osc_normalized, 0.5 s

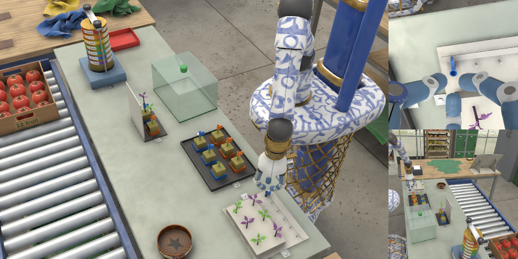R 337 284 65, 0 0 -100, 62 79 0, 16, tips 0 -16 147, 14 8 146, -13 8 146. Base. Camera 909 907 1105, -32 -64 -70, -90 44 0

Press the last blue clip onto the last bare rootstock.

[-0.005, -0.004, -0.138, 0.000, 0.000, 0.000, 0.78, 0.000, 0.000, 0.000, 0.000, 0.000, 0.000, 0.000, 0.000, 0.000, 0.000, 0.000, 0.000]
